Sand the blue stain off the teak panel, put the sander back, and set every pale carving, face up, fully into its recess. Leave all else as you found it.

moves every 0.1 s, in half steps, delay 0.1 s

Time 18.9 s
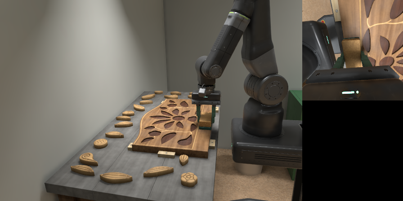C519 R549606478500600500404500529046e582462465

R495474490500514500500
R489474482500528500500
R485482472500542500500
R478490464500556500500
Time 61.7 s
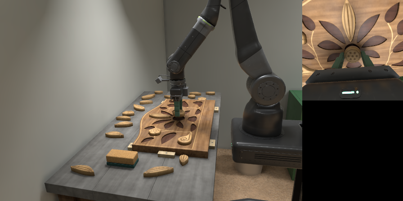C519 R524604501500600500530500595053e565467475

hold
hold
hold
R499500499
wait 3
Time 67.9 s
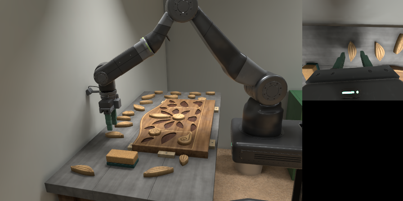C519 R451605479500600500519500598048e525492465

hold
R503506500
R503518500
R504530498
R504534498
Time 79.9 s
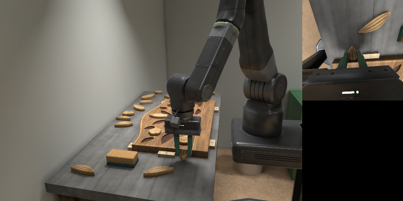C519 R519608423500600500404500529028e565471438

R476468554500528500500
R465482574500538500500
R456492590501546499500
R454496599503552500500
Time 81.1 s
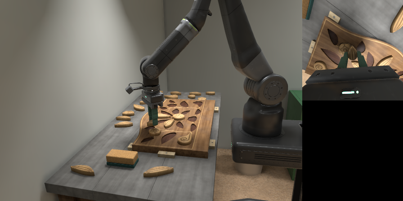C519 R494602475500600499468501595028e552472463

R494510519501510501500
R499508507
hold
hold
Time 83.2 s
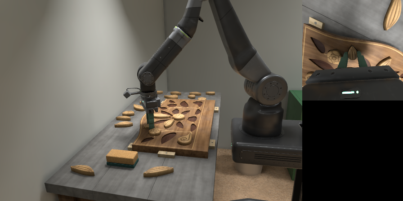C519 R491609480499600500478500597028e545476465

hold
hold
R501498501500500500500
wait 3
R501500499500500500510
R501500499500500500506
hold
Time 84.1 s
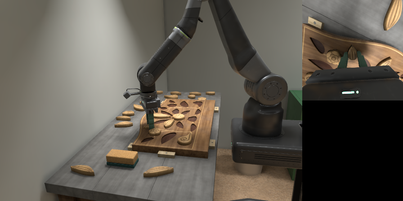C519 R491609480500600500477500597028e545476465

hold
hold
R503496500
R503490500
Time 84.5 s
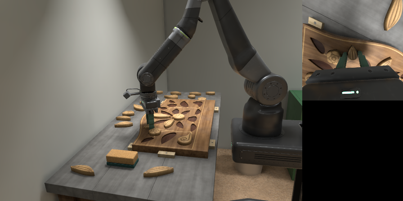C519 R491609480500600500477500597034e545476465

R503482497
R502474491500500500510
R504472471
R506476449
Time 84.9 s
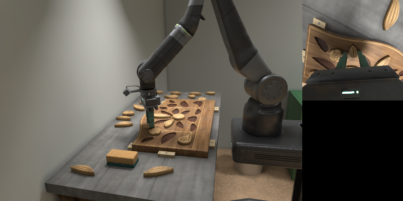C519 R491605478500600500477500597036e548475465

R508484423
R507492403
R507498391500502500500
R509498386
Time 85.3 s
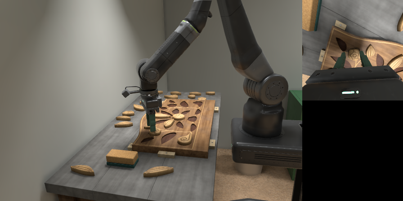C519 R493603461500600500478500597044e552473458

R510498385
R510500385
R507500385
R507498385497502500500
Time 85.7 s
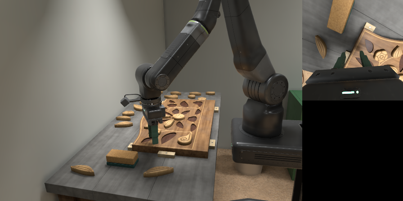C519 R494603436500600501478499598044e554474446

R507500391
R508504402
R505508426
R503508452
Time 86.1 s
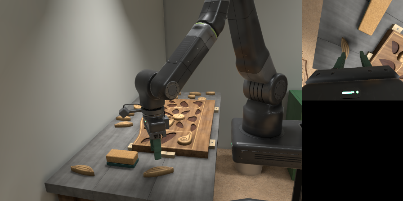C519 R496603413500600500479500598044e555476435

R503508476
R502506489
R501504499
hold
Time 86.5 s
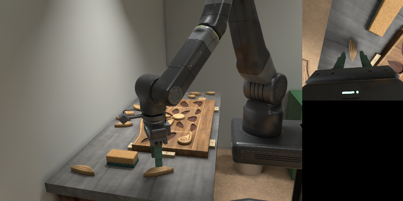C519 R496605408500600500479500598044e554478431

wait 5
R500500503
hold
hold
hold
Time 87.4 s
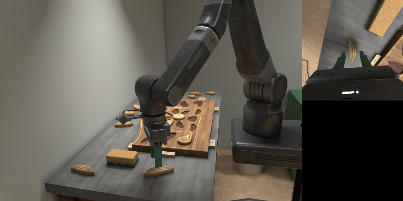C519 R496605409500600500479500598044e554478431

R501506501
R501518501
R500530503
R500534503
R500530503
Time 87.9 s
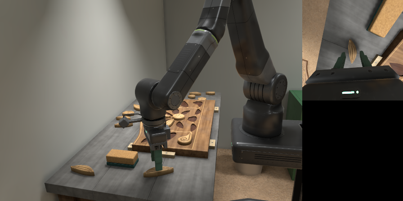C519 R496609409500600500479500598044e552480430

R501524501500500500474
hold
R501502501
hold
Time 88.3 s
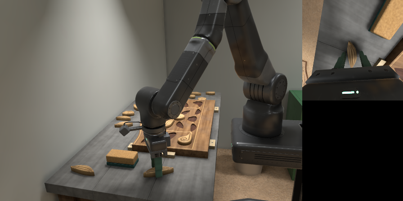C519 R496614409500600500479500598032e549482428

R501498501
R501490501
R501478501
R501466501
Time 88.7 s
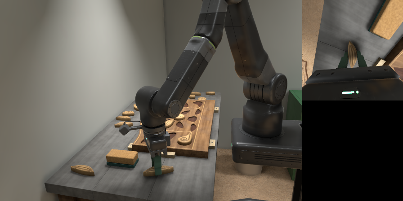C519 R496613409500600500479500598027e549482428

R502456504
R502454518
R503456538500498500500
R506468568500494500500
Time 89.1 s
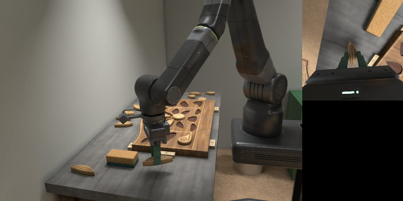C519 R496605411500600500479500598027e554478432

R509480594500492500500
R511492613500492500500
R512498624501492501500
R512500627503490500500
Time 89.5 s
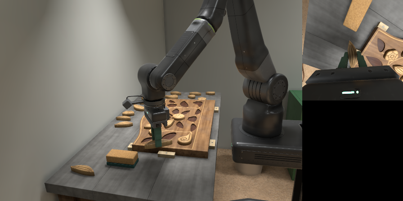C519 R497601432500600499474501596027e557473443

R510498628503490500500
R512498630500490500500
R512500630500490500500
R510500628503492500500
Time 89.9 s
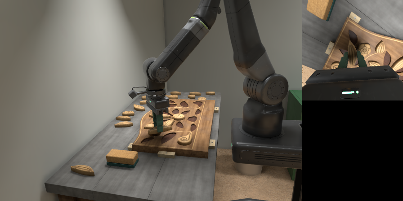C519 R499601459500600499466501594027e558470455

R510500626503492500500
R510502617501490501500
R509506603501492501500
R508510577503494500500
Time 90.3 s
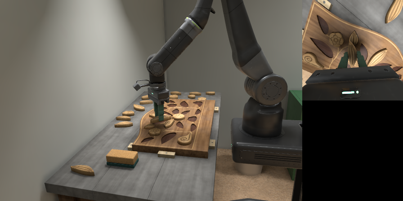C519 R501601485499600499460501592027e557470467

R505512551
R503510524
R500508508
hold
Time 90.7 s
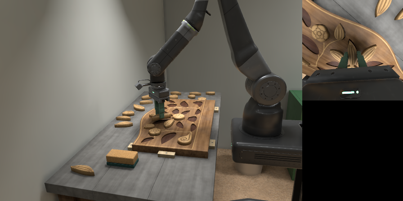C519 R502604494500600500459500591027e554471472

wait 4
R501498499
R503498497
hold
hold
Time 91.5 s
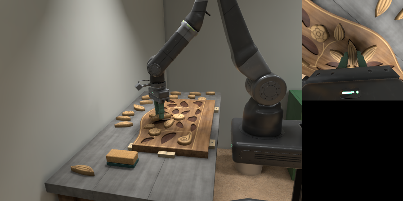C519 R502604494500600500459500591027e554472472

hold
R500502500500498500500
R500506500
R503512500
R503514500
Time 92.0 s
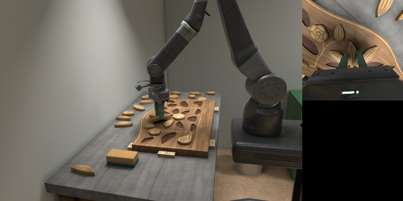C519 R502605494500600500458500591027e553472472

R503516500
R503516500
R503512500
R500508500
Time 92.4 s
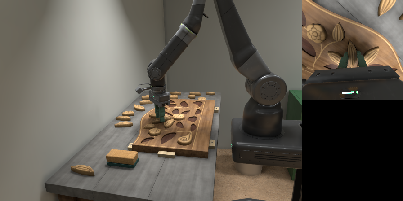C519 R502609494500600500458500591027e550474473

hold
hold
hold
R500500500
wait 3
